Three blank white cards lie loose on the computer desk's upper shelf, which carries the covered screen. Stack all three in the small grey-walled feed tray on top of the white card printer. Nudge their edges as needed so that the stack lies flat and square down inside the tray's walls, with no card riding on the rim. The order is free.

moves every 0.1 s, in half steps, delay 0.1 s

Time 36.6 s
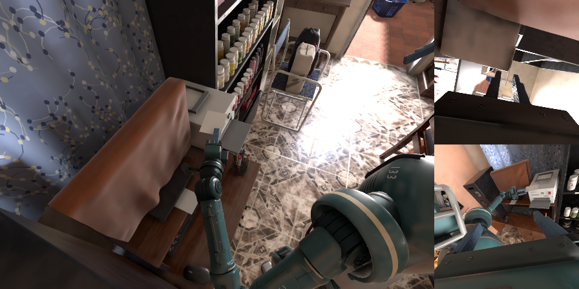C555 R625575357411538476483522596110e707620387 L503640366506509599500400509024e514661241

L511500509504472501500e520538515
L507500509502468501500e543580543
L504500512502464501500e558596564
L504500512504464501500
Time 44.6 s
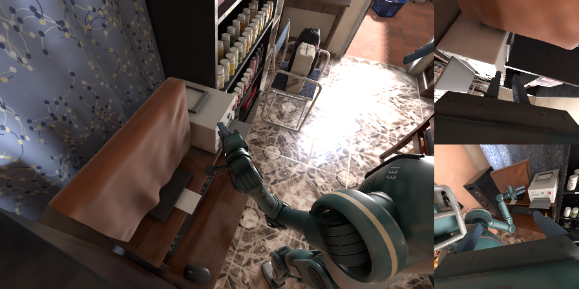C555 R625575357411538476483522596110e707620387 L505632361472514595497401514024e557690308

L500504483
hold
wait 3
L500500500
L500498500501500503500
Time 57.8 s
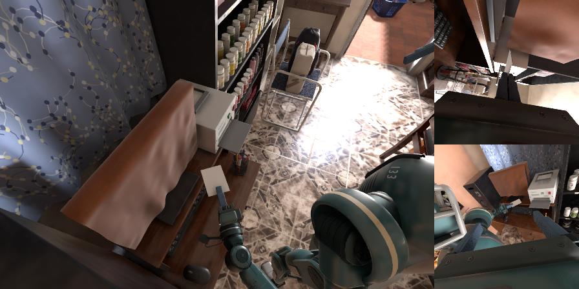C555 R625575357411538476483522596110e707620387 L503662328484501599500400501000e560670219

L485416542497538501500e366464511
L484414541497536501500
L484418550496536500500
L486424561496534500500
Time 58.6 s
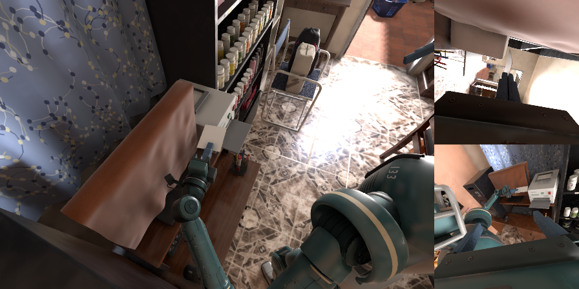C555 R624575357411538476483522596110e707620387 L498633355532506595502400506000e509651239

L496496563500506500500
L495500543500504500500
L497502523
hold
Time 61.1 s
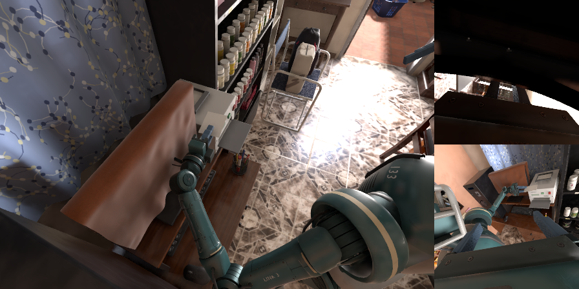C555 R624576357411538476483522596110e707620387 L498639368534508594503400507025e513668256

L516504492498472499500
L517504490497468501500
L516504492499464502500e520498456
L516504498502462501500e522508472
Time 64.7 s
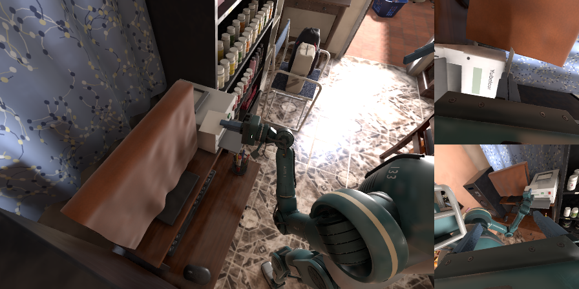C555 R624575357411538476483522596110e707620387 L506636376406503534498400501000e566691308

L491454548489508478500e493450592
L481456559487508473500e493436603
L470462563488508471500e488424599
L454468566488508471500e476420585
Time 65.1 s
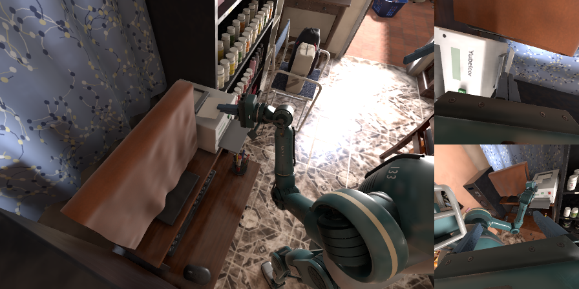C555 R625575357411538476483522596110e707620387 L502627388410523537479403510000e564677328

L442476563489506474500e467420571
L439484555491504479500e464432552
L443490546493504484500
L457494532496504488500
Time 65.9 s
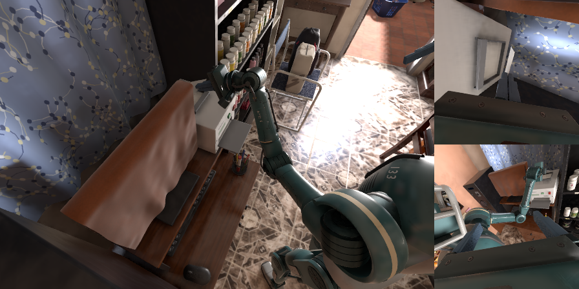C555 R625575357411538476483522596110e707620387 L485622403419543539461410519000e555658343

hold
hold
hold
L491512505
L483526510501500498500
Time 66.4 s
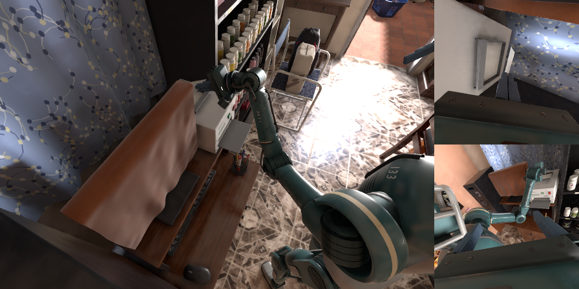C555 R625575357411538476483522596110e707620387 L485622403419543539461410519000e554658342

L478534513
L478534511
L484530508500500500500
L491526505498500499510
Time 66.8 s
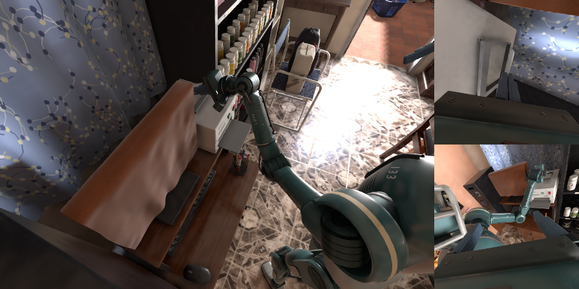C555 R624575357411538476483522596110e707620387 L480629406419544539460410519000e553661341

L497514503498500495500
L497504501496500490500
L500498500493500484500
L502500501490500481500
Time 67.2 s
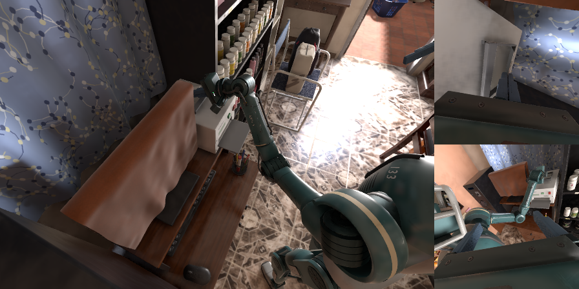C555 R625575357411538476483522596110e707620387 L479632406422549538456413521006e553658342

L502500501490500481500
L500500500492500484500
L499498497493500486500
L501498498496500490500
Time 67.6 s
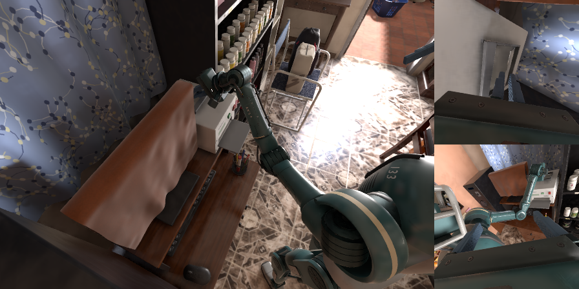C555 R625575357411538476483522596110e707620387 L479632406429562534444421527010e551651346

L513498494
L523496490500500500514
L527488487503502503500
L524480488506504507500
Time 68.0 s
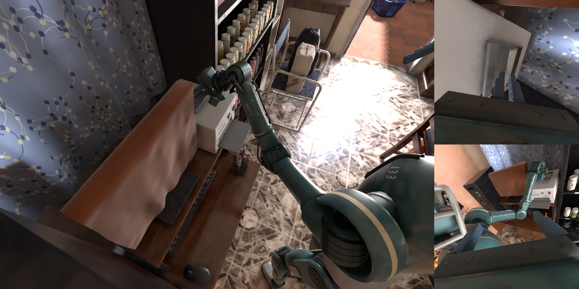C555 R625575357411538476483522596110e707620387 L483631405431564534442423528018e553652346

L527470487511508511500
L531460482514510514500e513528488
L542458472512510518500
L550462462509510521540
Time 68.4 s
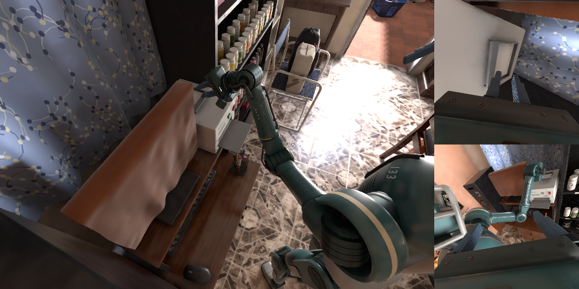C555 R625575357411538476483522596110e707620387 L489624401428554543451416524024e557657344

L555466455507510520540
L554468453506510517540
L548470455507510516540
L543472457506510511540
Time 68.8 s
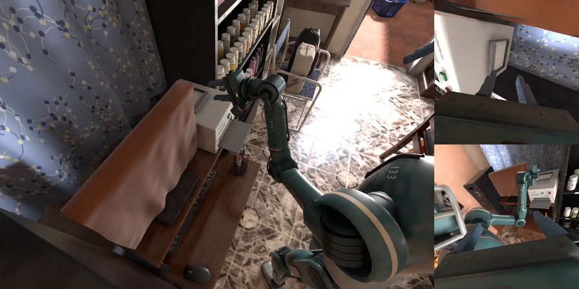C555 R625575357411538476483522596110e707620387 L501616391424540552466409522051e562664340

L533478466503508508540e505510493
L522486477502506505540e500506496
L511494489501504503536e499502497
hold
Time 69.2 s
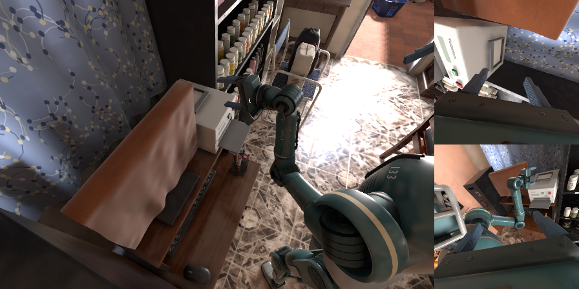C555 R625575357411538476483522596110e707620387 L508612384425534557473406521087e563666339

hold
hold
hold
hold
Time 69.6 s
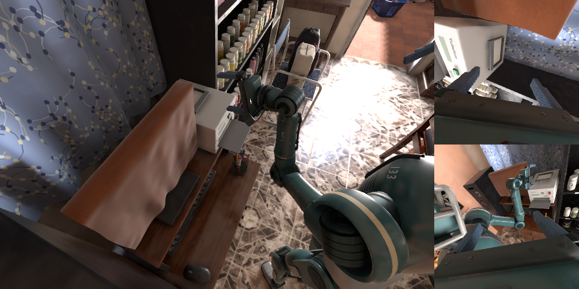C555 R625575357411538476483522596110e707620387 L508612384426534557473406521110e563666339

hold
hold
hold
hold
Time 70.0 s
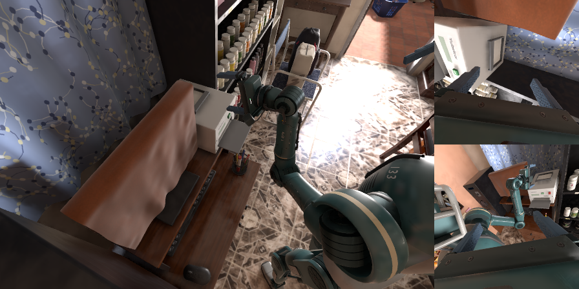C555 R625575357411538476483522596110e707620387 L508612384426534557473406521110e563666339

hold
hold
hold
hold
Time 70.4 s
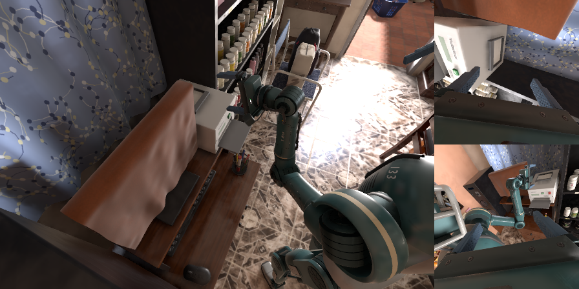C555 R625575357411538476483522596110e707620387 L508612384426534557473406521110e563666339

done
